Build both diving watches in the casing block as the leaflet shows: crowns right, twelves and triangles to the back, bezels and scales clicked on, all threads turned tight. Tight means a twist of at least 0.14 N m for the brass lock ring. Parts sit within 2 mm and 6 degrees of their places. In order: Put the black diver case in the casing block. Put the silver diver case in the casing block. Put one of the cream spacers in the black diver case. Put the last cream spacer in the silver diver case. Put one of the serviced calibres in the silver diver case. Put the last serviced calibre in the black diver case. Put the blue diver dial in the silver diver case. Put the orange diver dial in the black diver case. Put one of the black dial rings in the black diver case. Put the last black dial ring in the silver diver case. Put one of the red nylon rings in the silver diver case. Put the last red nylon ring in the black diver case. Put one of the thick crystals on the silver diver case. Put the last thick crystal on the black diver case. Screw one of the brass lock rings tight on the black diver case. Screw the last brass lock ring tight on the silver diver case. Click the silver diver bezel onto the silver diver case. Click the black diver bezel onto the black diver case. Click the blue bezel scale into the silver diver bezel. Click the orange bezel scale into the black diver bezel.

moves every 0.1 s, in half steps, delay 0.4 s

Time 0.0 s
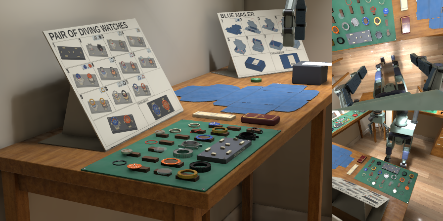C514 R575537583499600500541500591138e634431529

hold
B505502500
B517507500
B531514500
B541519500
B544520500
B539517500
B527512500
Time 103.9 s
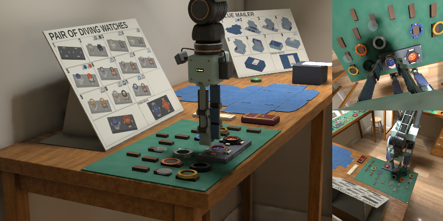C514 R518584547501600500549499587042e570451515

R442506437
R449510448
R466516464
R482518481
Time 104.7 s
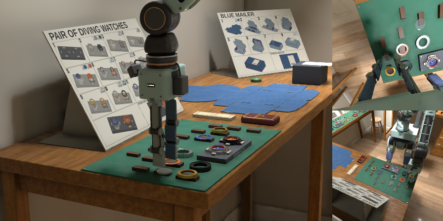C514 R493586521501600500549499587042e561464501

hold
R502510501
R502520501
R500520500
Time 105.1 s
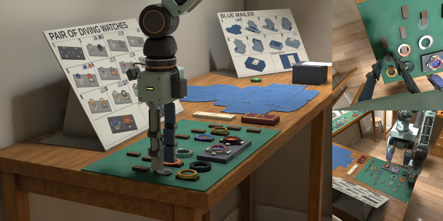C514 R493587520500600500549500587042e560465501

R500514500
R500508500
hold
hold
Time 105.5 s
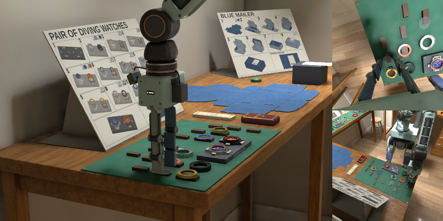C514 R493590520500600500549500587042e560466501

hold
R500498500500500500485
hold
R500500500
hold
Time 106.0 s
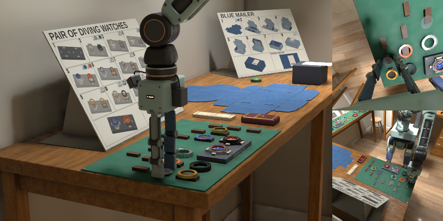C514 R493592520500600500549500587042e559467501

hold
hold
hold
hold
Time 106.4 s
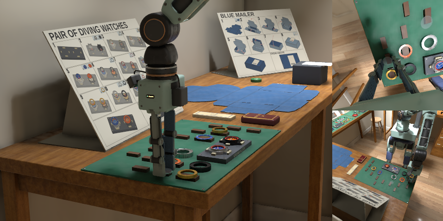C514 R493591520500600500549500587031e559467501

R500488500
R505474503
R522464520
R542464538
R560476557
R571490568
R577498571e525466531
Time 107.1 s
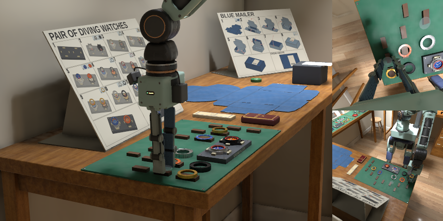C514 R493589521500600500549500587031e560465501

R577500569
R570500564
R560502555
R541506540
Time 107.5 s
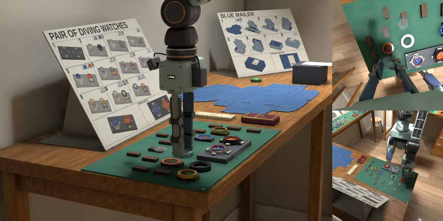C514 R505584532499600500549501587031e567456507

R523510522
R510512509
R503512503
R500508500
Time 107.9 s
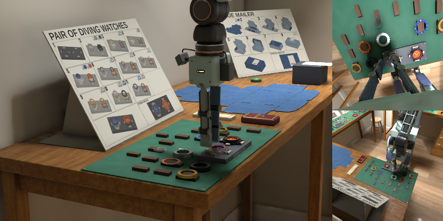C514 R521584546499600500549501587031e572450515

R500504500
R500502500
hold
hold
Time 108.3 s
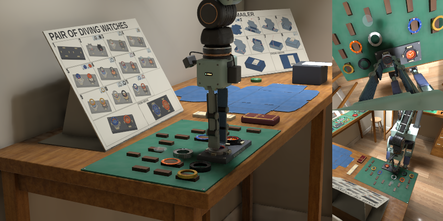C514 R524586549500600500549500587031e571450517

R500500500500500500510
R500500500500500500508
hold
hold
hold
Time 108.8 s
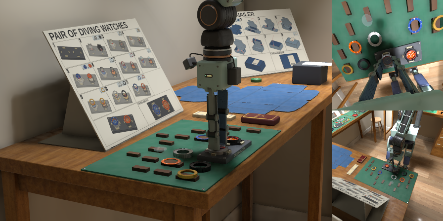C514 R524587549500600500549500587031e571450517

hold
R493490502500500500503
R482482506
R457484514
R430494523
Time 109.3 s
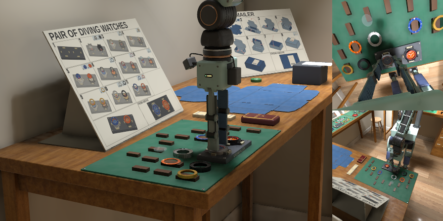C514 R524587549500600500549500587039e571450517

R410500530
R401502532e448558511
R405504531
R417508526
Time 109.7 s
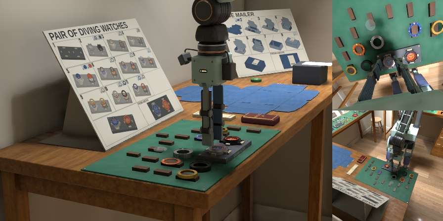C514 R519584550500600500549500587042e570451517

R446516519
R471518509
R489512503
hold
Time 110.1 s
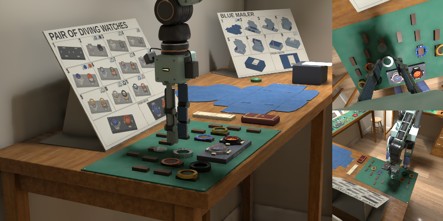C514 R499584557501600500549499587042e559463520

hold
hold
hold
hold
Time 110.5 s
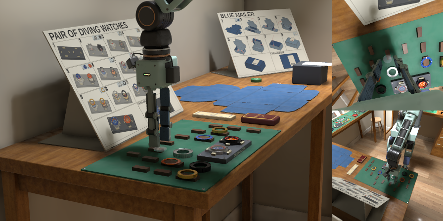C514 R491587560501600500549500587042e554470522

R500510500
R500520500
R500520500
R500514500
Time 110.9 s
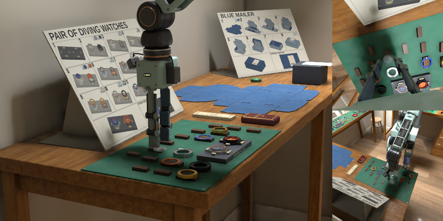C514 R491587560500600500549500587042e554470522

R500508500
hold
hold
hold
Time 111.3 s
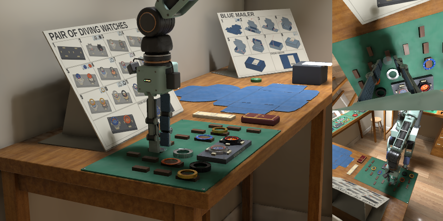C514 R491591560500600500549500587042e553472523

R500500500500500500485
hold
hold
hold
hold
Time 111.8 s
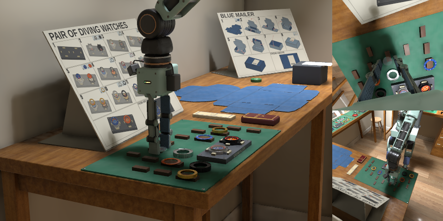C514 R491591560500600500549500587042e553472523

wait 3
R502486501
R506472502
R530464506
R558464509
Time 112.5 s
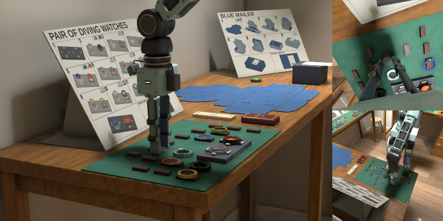C514 R491591560500600500549500587031e553472523

R583476513
R599490515
R607498517e544450505
R607500517e542458507
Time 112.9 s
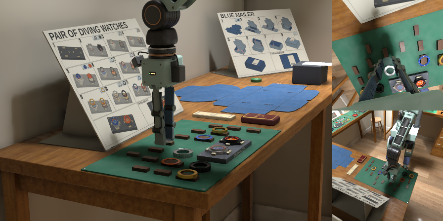C514 R495586561499600500549500587031e556468523

R597502517e537464510
R583504513
R560506509
R536510505
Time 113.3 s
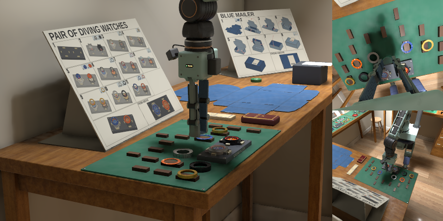C514 R517583564499600500549500587031e566455524

R515512504
R504512501
R500508500
R500504500
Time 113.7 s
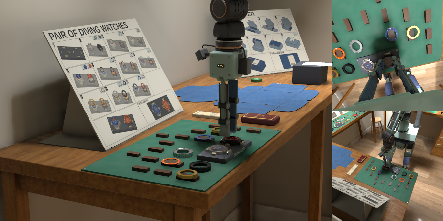C514 R533585567499600500549500587031e573448526

R500502500
hold
hold
R500500500500500500510
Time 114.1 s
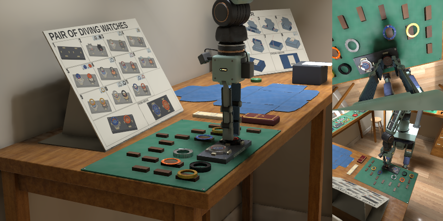C514 R534587567500600500549500587031e573449527

R500500500500500500508
hold
hold
hold
hold
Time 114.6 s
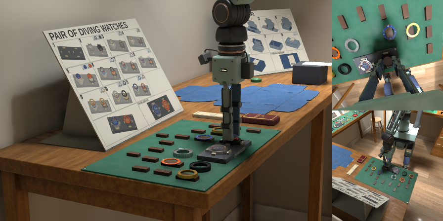C514 R534587567500600500549500587032e573449527

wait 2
R498490506500500500512
R498482514
R496484540
R491492566
R488498586
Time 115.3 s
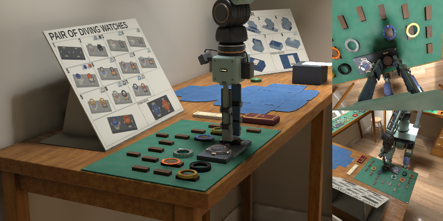C514 R534587567500600500549500587039e573449527

R488500594
R489504590
R491508576
R495512552
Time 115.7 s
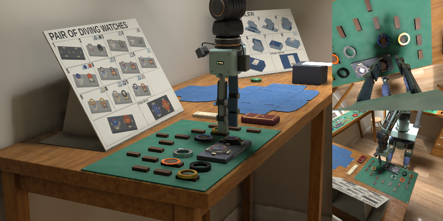C514 R533584578500600500549500587051e573450531

R496516530
hold
R499502502
hold
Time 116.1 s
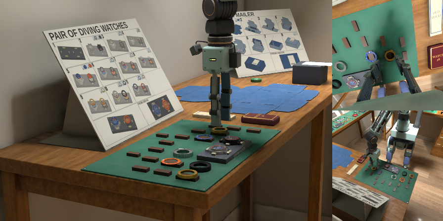C514 R531585596500600500549500587051e569456542

R500500500500500500500
hold
R500502500
R500510500
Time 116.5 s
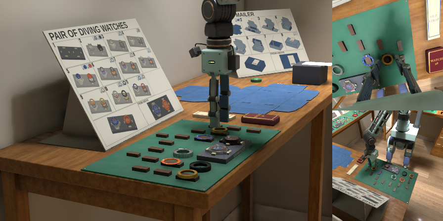C514 R530586598500600500549500587051e568458545

R500520500
R500520500
R500516500
R500508500
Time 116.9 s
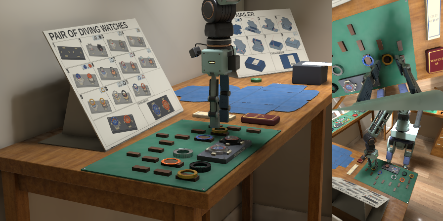C514 R530587598500600500549500587051e568458545

hold
hold
hold
R500500500500500500484
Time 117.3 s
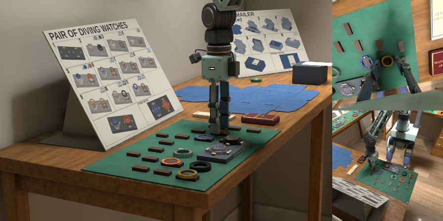C514 R530591598500600500549500587051e566460546

hold
hold
hold
hold
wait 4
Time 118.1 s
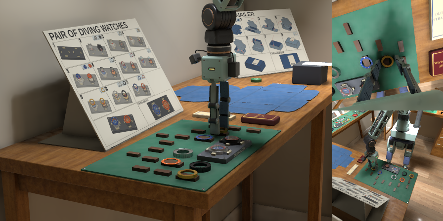C514 R530591598500600500549500587047e566460546

R500500500500500500494
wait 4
R500496500500496500500e500500494
R500490500500486500500e503496495
R501482496500454500500e515486506
R500478494498420499500e526478513
R502476484498406499500e530474510
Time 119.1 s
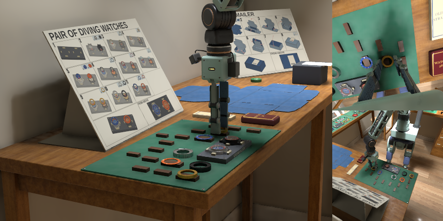C514 R530591598500600500549500587040e566460546

R504476470498404499500e534468505
R505482456500404500500e532468498
R505490448498402501500e530472495
R506496444498404499500e528478497
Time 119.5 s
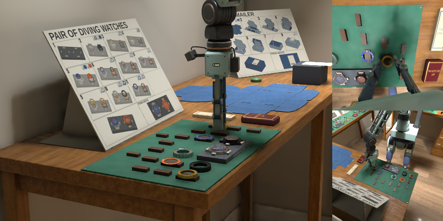C514 R530587598500600500517500598040e569458547

R507498442498404499500e525478498
R509500442498406499500
R506500444498404501500
R505500450498406501500
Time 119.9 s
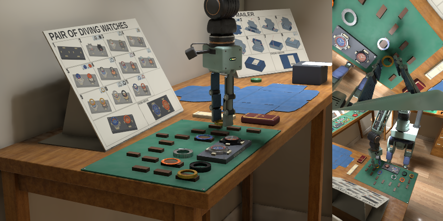C514 R532584589500600500447500585040e576451547

R505502456498406499500
R505502464498404499500
R503502472498406501500
R503504480498424501500
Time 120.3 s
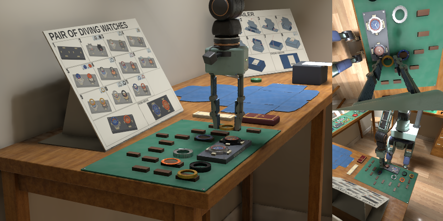C514 R533584576500600500404500527040e581447547

R501504488499442502500e505500505
R501502496500468500500
R501500498
hold
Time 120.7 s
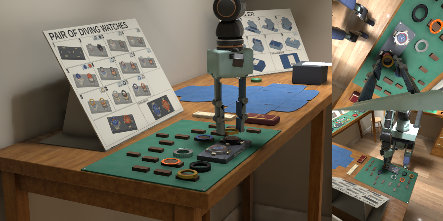C514 R534584568500600500410500457040e585446549

hold
hold
hold
hold
